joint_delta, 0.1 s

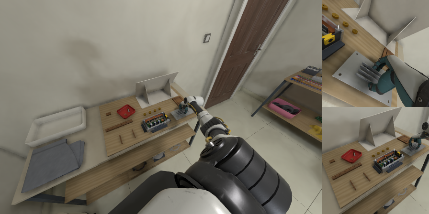R joints 17 45 51 57 -44 -23, 439 -624 40, 0 0 -100, 98 -18 0, 41, tips 15 19 124, 24 75 125, 6 75 125, -10 40 65, -21 39 59. Torso joints 456. Base. Head -39 45. Camera 54 -58 760, 55 -44 -71, -63 -78 0

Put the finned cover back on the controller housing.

R500500500500500500483t504539486i498481496m500482494r500500498l501500498 B500500500
